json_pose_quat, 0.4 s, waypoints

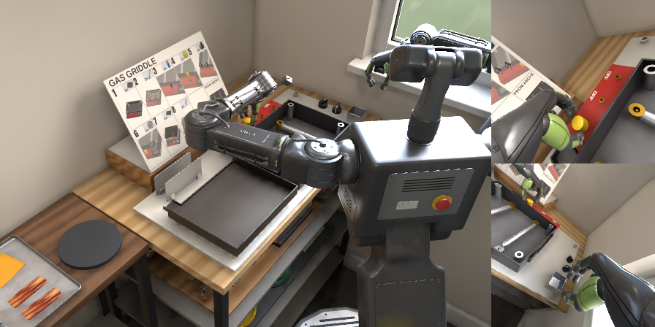R 552 -116 1083, 0 0 -100, 70 71 0, 22, tips 15 28 124, 24 65 126, 7 66 125, -10 40 66, -21 39 59. L 541 323 981, 3 0 -100, -92 -39 -2, 37, tips 15 -21 124, 24 -72 125, 6 -72 126, -10 -40 66, -22 -39 59. Base. Camera -820 523 1929, 76 -11 -64, -12 -99 2
{"right": {"position": [0.552, -0.116, 1.083], "rotation": [0.001, 0.379, 0.925, -0.001], "gripper": 0.022, "thumb": [0.015, 0.028, 0.124], "index": [0.024, 0.065, 0.126], "middle": [0.007, 0.066, 0.125], "ring": [-0.010, 0.040, 0.066], "little": [-0.021, 0.039, 0.059]}, "left": {"position": [0.541, 0.323, 0.981], "rotation": [0.006, -0.835, 0.550, -0.011], "gripper": 0.037, "thumb": [0.015, -0.021, 0.124], "index": [0.024, -0.072, 0.125], "middle": [0.006, -0.072, 0.126], "ring": [-0.010, -0.040, 0.066], "little": [-0.022, -0.039, 0.059]}, "base": [0.000, 0.000, 0.000]}

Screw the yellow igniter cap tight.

{"right": {"position": [0.553, -0.116, 1.083], "rotation": [-0.002, 0.379, 0.925, -0.004], "thumb": [0.015, 0.027, 0.124], "index": [0.023, 0.065, 0.126]}, "left": {"rotation": [0.001, -0.980, 0.197, -0.011], "gripper": 0.029, "thumb": [0.015, -0.026, 0.124], "index": [0.024, -0.067, 0.125], "middle": [0.007, -0.066, 0.126], "little": [-0.021, -0.039, 0.059]}, "base": [0.000, 0.000, -0.001]}
